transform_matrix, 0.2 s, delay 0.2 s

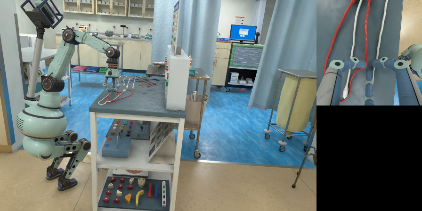R 161 -465 882, -17 -19 -97, -20 97 -16, 17, tips 0 -16 135, 14 8 136, -14 8 137. Base. Camera -811 -1680 1336, 73 60 -33, 66 -75 7
matrix: -0.964 -0.202 -0.174 0.161 -0.167 0.967 -0.193 -0.465 0.207 -0.157 -0.966 0.882; gripper: 0.017; thumb: 0.000 -0.016 0.135; index: 0.014 0.008 0.136; middle: -0.014 0.008 0.137
base: 0.000 0.000 0.000

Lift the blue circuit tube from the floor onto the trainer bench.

gripper: 0.040; thumb: 0.000 -0.027 0.137; index: 0.026 0.015 0.142; middle: -0.026 0.015 0.142
